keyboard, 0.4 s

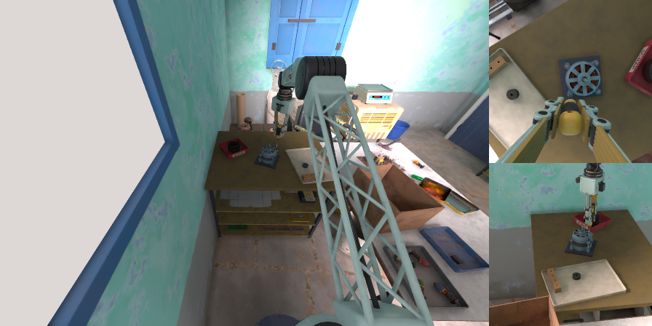R 235 614 1017, 0 100 0, -79 0 61, 30. Base. Camera 837, 0 66 75, 100 0 0

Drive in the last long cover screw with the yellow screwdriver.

> d1 f1 s1 q35 x30
